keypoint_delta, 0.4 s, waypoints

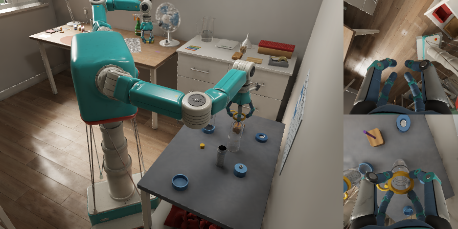R 300 613 863, 10 100 1, -26 3 -96, 50, tips 0 -31 123, 32 0 123, 0 32 123, -32 0 123. L -155 548 1608, -1 100 0, 80 1 -60, 28, tips 0 21 123, 21 0 123, 0 -20 123, -20 0 123. Base. Camera 810, 1 58 81, 100 -1 0

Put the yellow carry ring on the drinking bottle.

R493515499507498489514499516t500515495i479500493m500480493r521500492 L500499500504501498496501503t500500500i500500499m500500500r499500499 B500500500
